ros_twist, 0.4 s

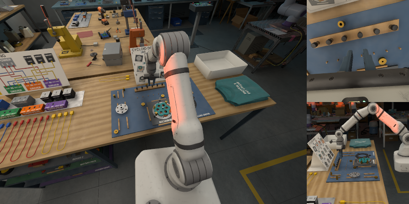R 661 81 92, 0 0 -100, 0 -100 0, 24. Base. Head -6 52. Camera -1 142 708, 61 -7 -79, -11 -99 0

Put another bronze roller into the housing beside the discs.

twist: {linear: {x: 0.134, y: 0.079, z: -0.053}, angular: {x: -0.01, y: -0.01, z: 0.27}}
gripper: {position: 0.024}
cmd_vel: {linear: {x: 0.000, y: 0.000}, angular: {z: 0.000}}
head: {pan: 0.00, tilt: 0.00}
